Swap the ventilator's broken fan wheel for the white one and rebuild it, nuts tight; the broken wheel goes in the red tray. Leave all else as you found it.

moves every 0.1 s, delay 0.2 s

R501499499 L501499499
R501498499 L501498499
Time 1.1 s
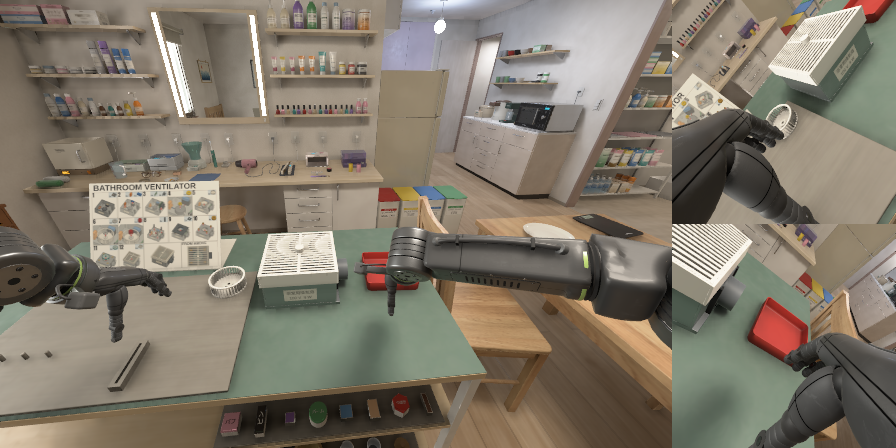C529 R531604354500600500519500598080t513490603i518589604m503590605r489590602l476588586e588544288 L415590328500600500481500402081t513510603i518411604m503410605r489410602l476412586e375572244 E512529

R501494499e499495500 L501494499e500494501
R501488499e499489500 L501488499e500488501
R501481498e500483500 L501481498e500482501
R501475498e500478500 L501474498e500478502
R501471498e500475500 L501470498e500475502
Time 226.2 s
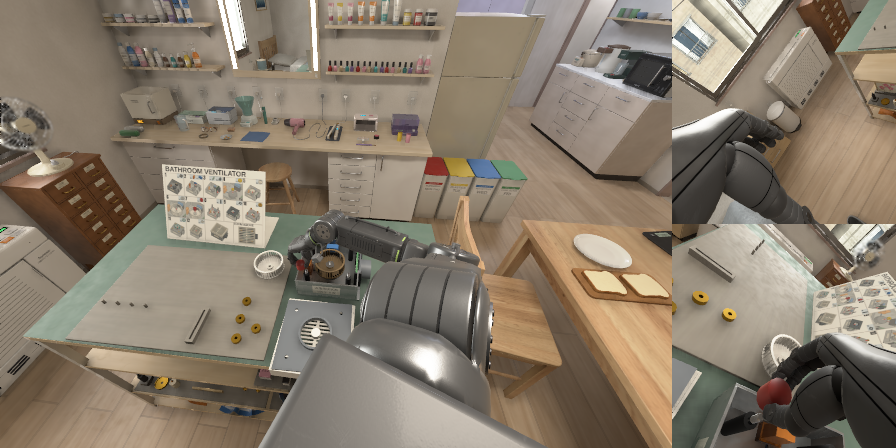C542 R470657374501600500406501534018t513524604i520556605m505555605r492535547l482535543e555604328 L380586174500600500589500455081t513510603i518411604m503410605r489410602l476412586e450567111 E438542

R455532467500511501500
R459541470500510501500
R464545473500510501500
R472544478500508500500
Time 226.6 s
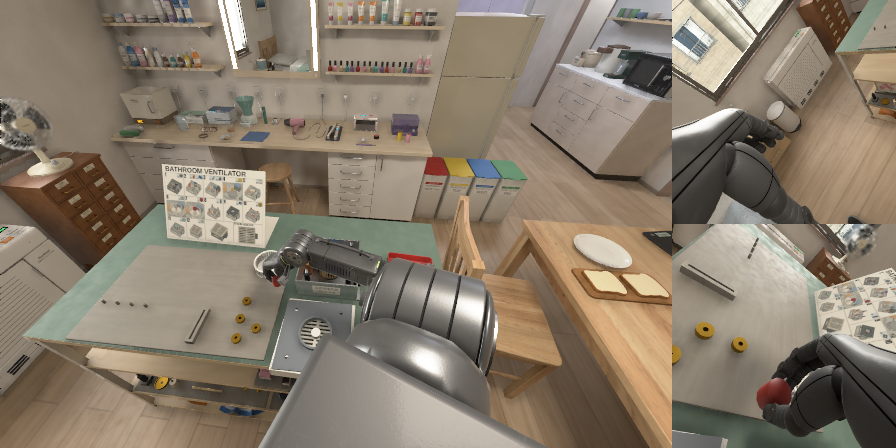C542 R452664360500600500412500547018t513524604i520556605m505555605r492535547l482535543e540618320 L380586174500600500589500455081t513510603i518411604m503410605r489410602l476412586e450567111 E438542

R481541484500507500500
R490533491
R497525496
R501518498501501500500
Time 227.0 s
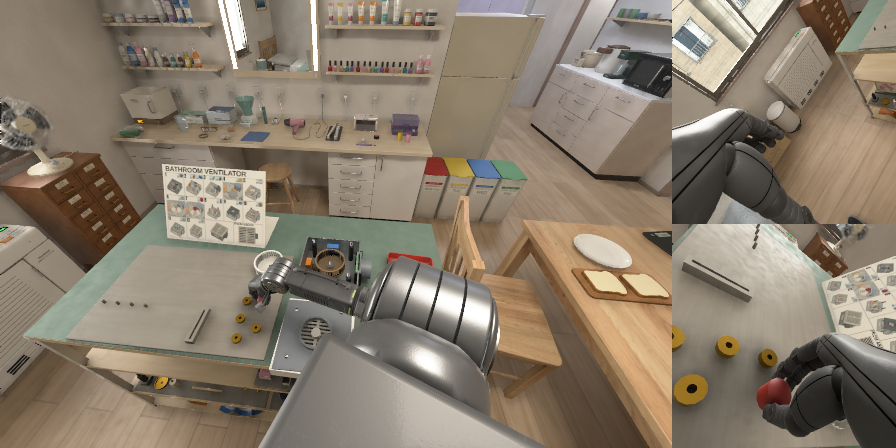C542 R444676354500600499416501554018t513524604i520556605m505555605r492535547l482535543e532624314 L380586174500600500589500455081t513510603i518411604m503410605r489410602l476412586e450567111 E438542

R502514499
hold
hold
R501501501
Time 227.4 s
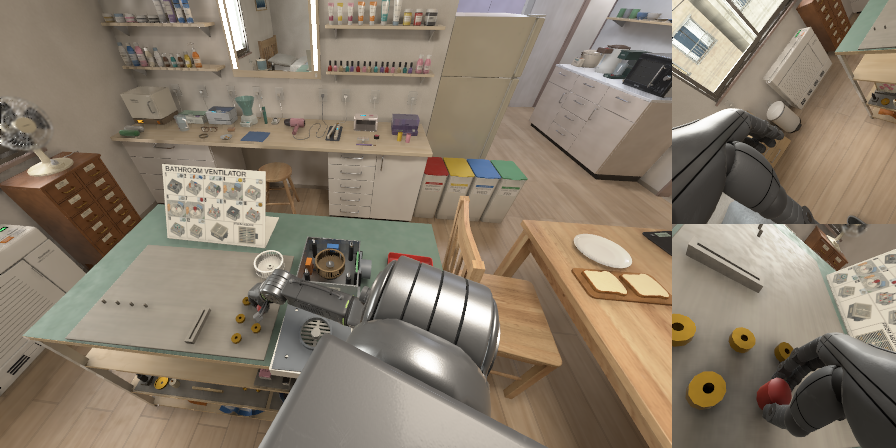C542 R442684353500600500417500556018t513524604i520556605m505555605r492535547l482535543e529626311 L380586174500600500589500455081t513510603i518411604m503410605r489410602l476412586e450567111 E438542

Rt503527489r500501500
hold
hold
Rt501514496i499492498m500493498
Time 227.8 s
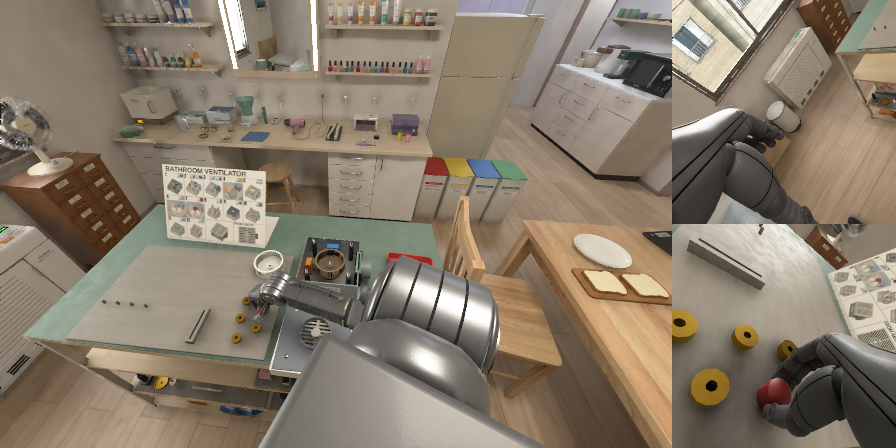C542 R442685353500600500417500556018t513524604i520556605m505555605r492536547l482535543e529626311 L380586174500600500589500455081t513510603i518411604m503410605r489410602l476412586e450567111 E438542

Rt500501500i500499500m500499500r500499500
Rt500499500i500501500m500501500
Rt500499500i500502500m500502500
Rt500499500i500502500m500502500
Rt500498500i500503500m500503500
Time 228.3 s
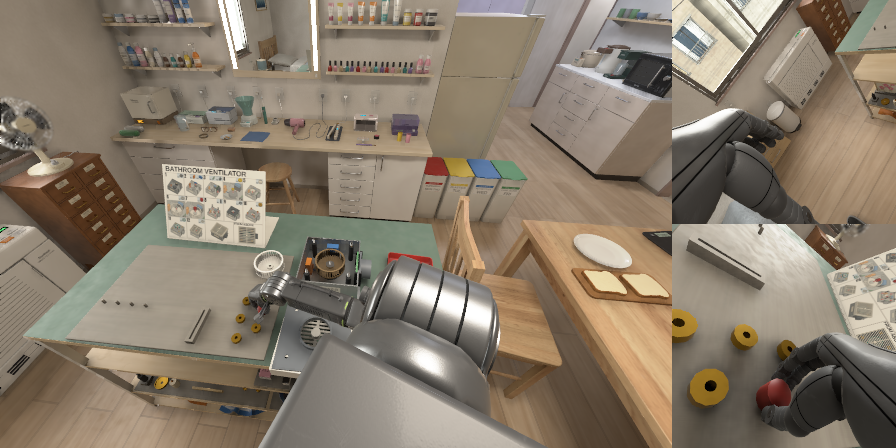C542 R442685353500600500417500556022t513521605i521557605m506556605r492535547l482535543e529626311 L380586174500600500589500455081t513510603i518411604m503410605r489410602l476412586e450567111 E438542

Rt500492500i500507500m500507500r500500502l500500501
Rt500493500i499506500r500499503l500498504
Ri499503500l500499503
Rt499499500r500499505
Rl500500501
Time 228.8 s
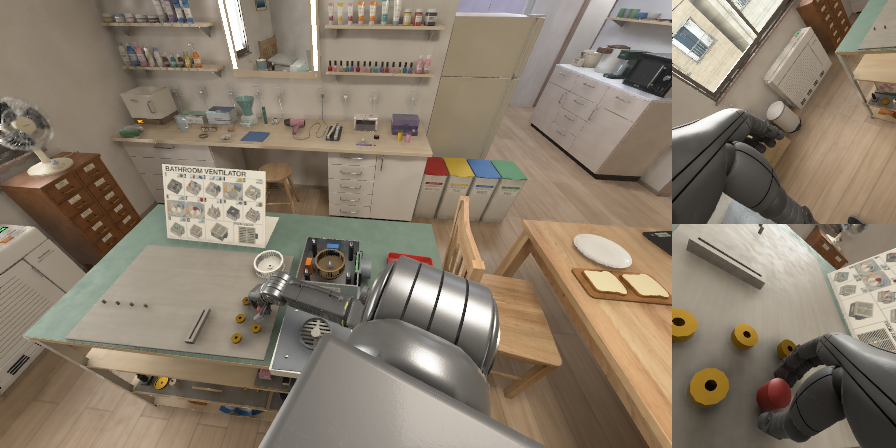C542 R443685353500600500417500556037t513514605i520565606m506563605r492534550l482533546e529626311 L380586174500600500589500455081t513510603i518411604m503410605r489410602l476412586e450567111 E438542

Rl500500501
Rr500500502l500500501
Rl500500501
Rl500500501
Rr500500501l501499503
hold
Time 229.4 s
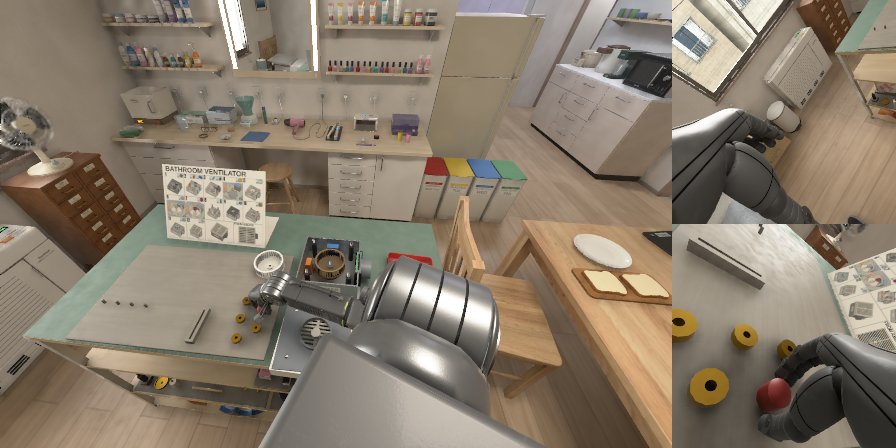C542 R443685353500600500417500556037t512515605i520564606m506564605r492534555l481533548e529626311 L380586174500600500589500455081t513510603i518411604m503410605r489410602l476412586e450567111 E438542

hold
R501492500t500501500i500499500m500499500
R501485500
R502476501
R505471502
R512465507500501500500
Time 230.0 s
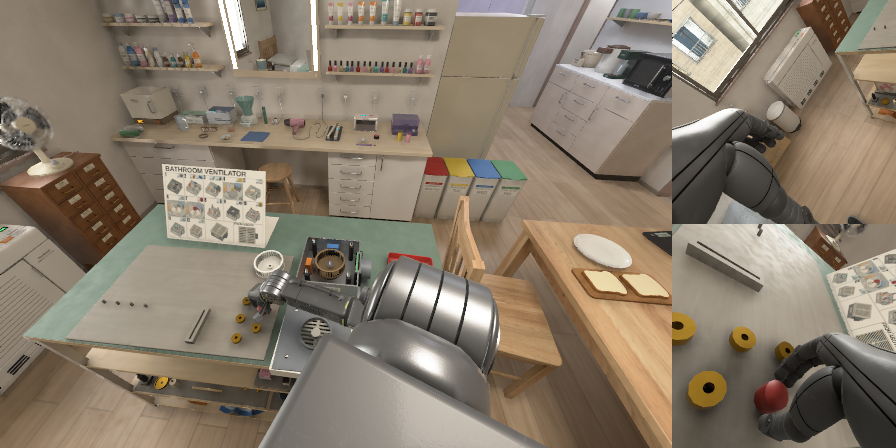C542 R443683353500600500417500556036t512515605i520564606m506563605r492534556l482533550e530626311 L380586174500600500589500455081t513510603i518411604m503410605r489410602l476412586e450567111 E438542

R520460514500503500500
R529457521500504500500
R537457526499505500500
R543462530499505500500
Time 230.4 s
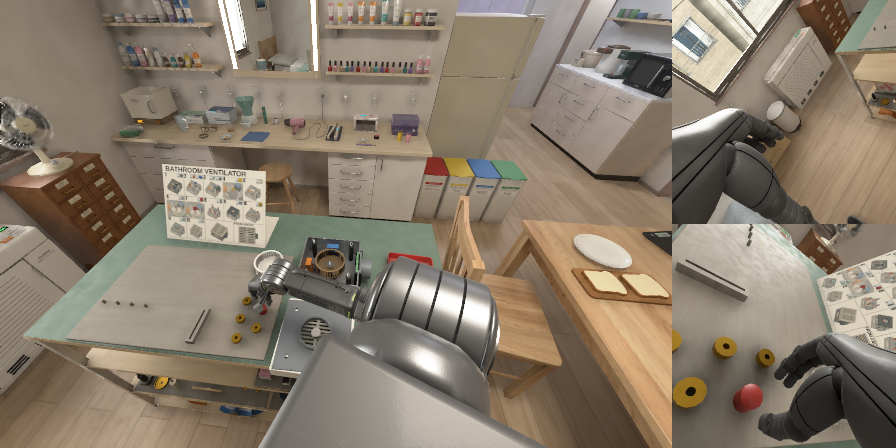C542 R445672355500600501418500557035t513515605i520563606m506563605r492534556l482533550e534624314 L380586174500600500589500455081t513510603i518411604m503410605r489410602l476412586e450567111 E438542

R548469534499506500500
R552481536500506500500
R554490538500506500500
R555496539500505500500
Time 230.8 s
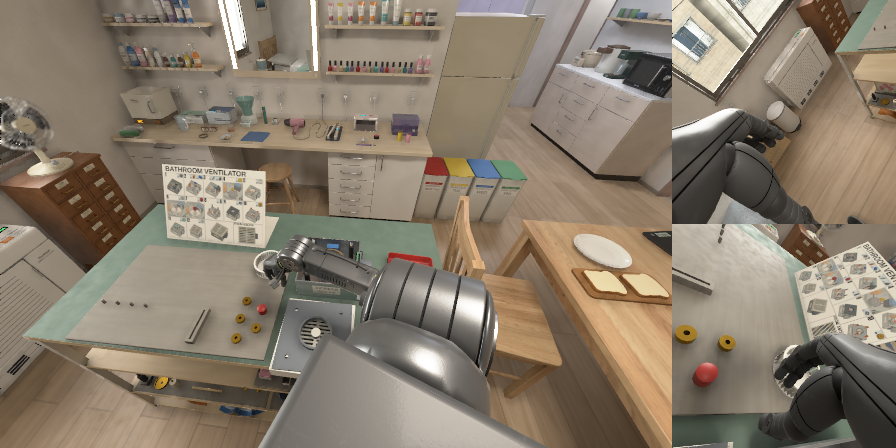C542 R460659366500600500422500563035t512515605i520563606m506563605r492534556l482533550e547616319 L380586174500600500589500455081t513510603i518411604m503410605r489410602l476412586e450567111 E438542

R555498539500505500500
R555499539500505500500
R554500538501506500500
R548506533501506500500
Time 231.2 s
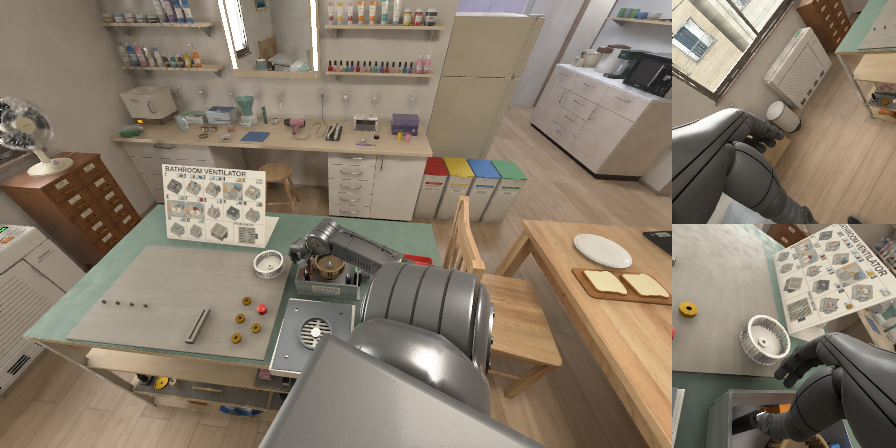C542 R475657377499600499425500566035t512515605i520563606m506563605r492534556l482533550e555611320 L380586174500600500589500454081t513510603i518411604m503410605r489410602l476412586e449567111 E438542

R539513527501505499500
R526518518500504499500
R515518510500503499500
R507513504
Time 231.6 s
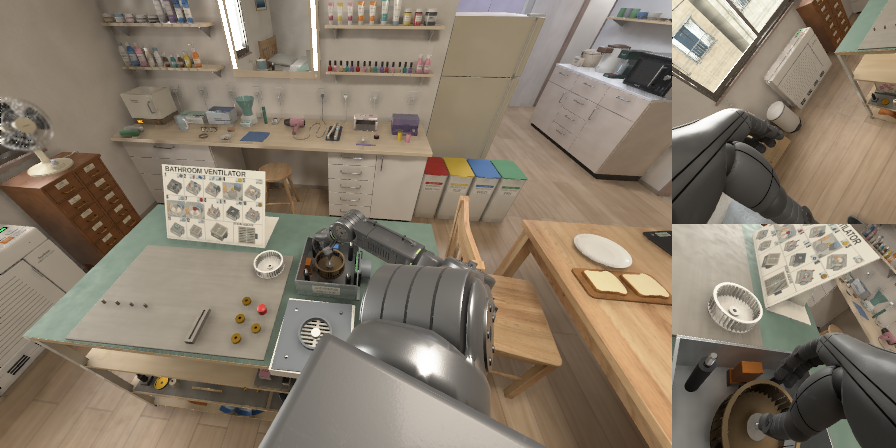C542 R492660389499600500430500571035t512515605i520563606m506563605r492534556l482533550e561606321 L380586174500600500589500455081t513510603i518411604m503410605r489410602l476412586e449567111 E438542

hold
hold
hold
hold
